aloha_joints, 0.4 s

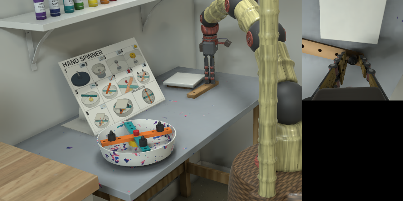R joints 34 43 18 51 0 67 -61, 673 -429 37, 1 -1 -100, 45 -89 1, 36. Torso joints 25. Base. Camera -615 1110 703, 70 -63 -35, -69 -72 -8
[0.593, 0.757, 0.311, 0.886, 0.004, 1.176, -1.058, 0.27, 0.025, 0.000, 0.000, 0.000]

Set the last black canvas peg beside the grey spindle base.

[0.593, 0.756, 0.312, 0.886, 0.003, 1.173, -1.057, 0.00, 0.025, 0.000, 0.000, 0.000]
